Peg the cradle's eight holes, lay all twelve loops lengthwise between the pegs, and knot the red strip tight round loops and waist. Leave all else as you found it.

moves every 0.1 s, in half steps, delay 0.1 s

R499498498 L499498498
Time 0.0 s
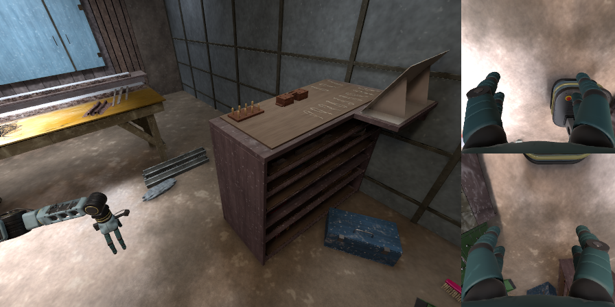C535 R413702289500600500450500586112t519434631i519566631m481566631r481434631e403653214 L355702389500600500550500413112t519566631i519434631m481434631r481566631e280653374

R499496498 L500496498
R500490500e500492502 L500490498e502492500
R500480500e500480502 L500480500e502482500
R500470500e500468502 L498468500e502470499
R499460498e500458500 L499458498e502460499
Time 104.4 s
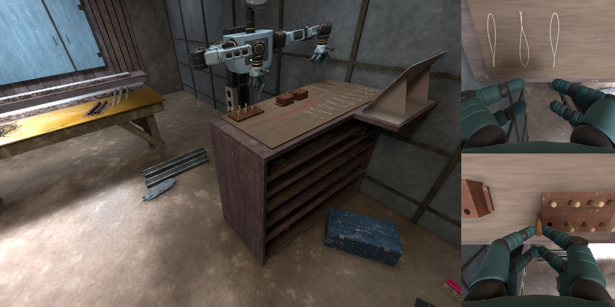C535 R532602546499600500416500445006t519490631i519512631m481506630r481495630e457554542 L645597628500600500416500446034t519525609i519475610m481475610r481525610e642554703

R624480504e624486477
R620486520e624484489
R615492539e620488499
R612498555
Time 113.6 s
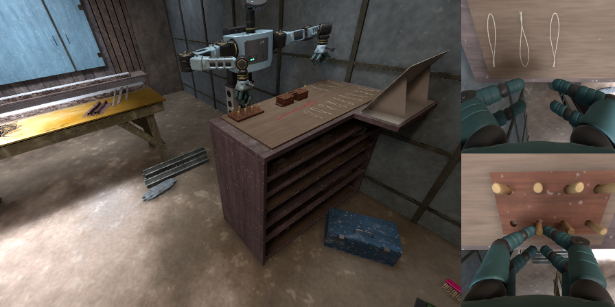C535 R510617541500600500416500445009t519489632i519514631m481511631r481491631e435558556 L645597628500600500416500446034t519525609i519475610m481475610r481525610e642554703

Rm500496500
Rm500496500
Rt500505498i500494498m500495498r500506497
Rt500509497i500488496m500490495r500512494
Rt500511495i500483493m500485492r500517491
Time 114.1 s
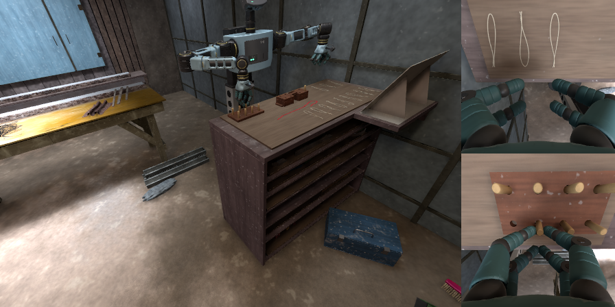C535 R510617541500600500416500445008t519490631i519515631m481507631r481495631e435558556 L645597628500600500416500446034t519525609i519475610m481475610r481525610e642554703

hold
Rt500510495m500485492
R499494502i500484493
R499470502
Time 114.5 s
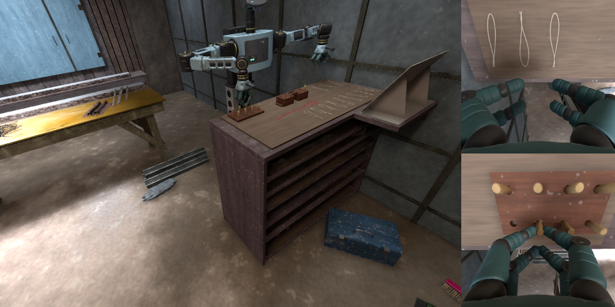C535 R510617541500600500416500445006t519492630i519514631m481506631r481496631e435558556 L645597628500600500416500446034t519525609i519475610m481475610r481525610e642554703

R502444501
R512428500
R531432503e530482472 Le501502498
R568446506
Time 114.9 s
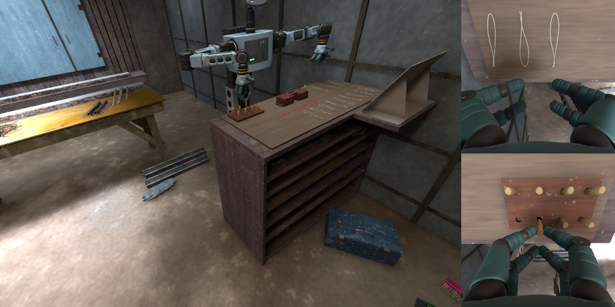C535 R511608541500600500416500445006t519492630i519514631m481506631r481496631e435557556 L645597628500600500416500446034t519525609i519475610m481475610r481525610e642554703

R602462508
R627472510
R637478512
R641478514
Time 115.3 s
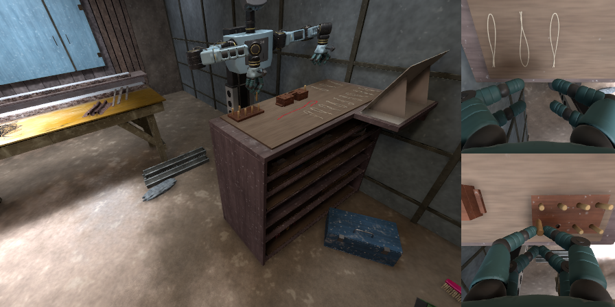C535 R529601542499600500416500445006t519492630i519514631m481506631r481496631e450554545 L645597628500600500416500446034t519525609i519475610m481475610r481525610e642555703

R638480518e641484462
R635484527e638482477
R630490538
R626496555
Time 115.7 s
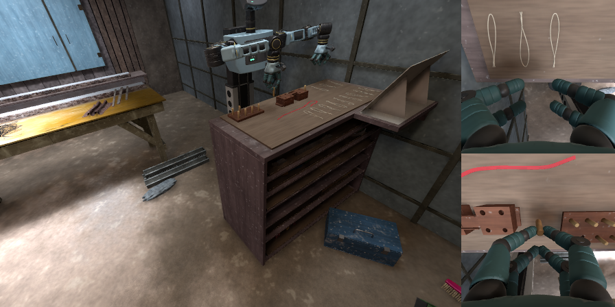C535 R553598545499600500416499445006t519492630i519514631m481506631r481496631e475551537 L645597628500600500416500446034t519525609i519475610m481475610r481525610e642554703

R622500569
R618504579
R616506579
R609510575
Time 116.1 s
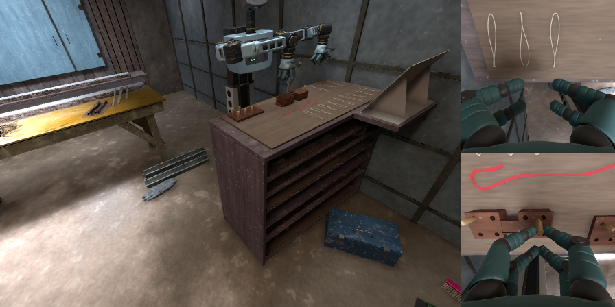C535 R575598557499600500416499445006t519492630i519514631m481506631r481496631e498550539 L645597628500600500416500446034t519525609i519475610m481475610r481525610e642555703

R599514568
R580522556
R558528542
R534524524
